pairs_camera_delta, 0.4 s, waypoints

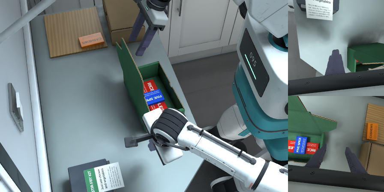R -26 -174 1231, -37 65 66, -33 -76 56, 64. L 26 141 1012, -12 30 95, -43 -88 22, 0. Base. Camera 1931, 0 -59 -81

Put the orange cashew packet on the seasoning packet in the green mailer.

R: position x=-136 y=-65 z=+67 rotation rx=+0.7 ry=+3.2 rz=+2.3 grip=+8 | L: position x=+0 y=+0 z=+0 rotation rx=-0.1 ry=+0.0 rz=+0.0 | base forward=+0 left=+0 turn_left=+0.0
